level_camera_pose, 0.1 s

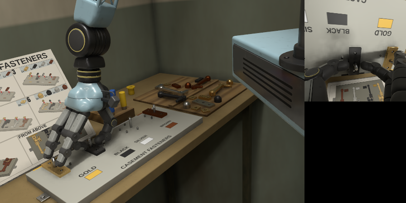R -207 370 690, -14 98 -13, -65 -19 -74, 27, tips 0 -27 158, 30 108 170, 0 23 161, -30 105 171. Base. Camera 401, -4 35 93, 99 11 0
R448592423486598487435481426027t500500500i500500500m500500500r500500500 B500500500

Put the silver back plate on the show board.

R448592423486598487434481427027i500510493m500500499r500514490
